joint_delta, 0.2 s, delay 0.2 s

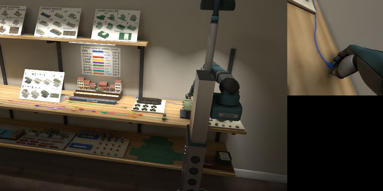R joints -104 75 65 1 -16, -118 688 15, 15 8 -98, -46 89 0, 8, tips 16 36 123, 21 59 124, 4 60 124. Torso joints 787. Base. Camera -282 -1367 822, -13 93 -35, 99 15 4

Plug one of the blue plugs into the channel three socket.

R499500500502499492t501504499i500498500m500500500
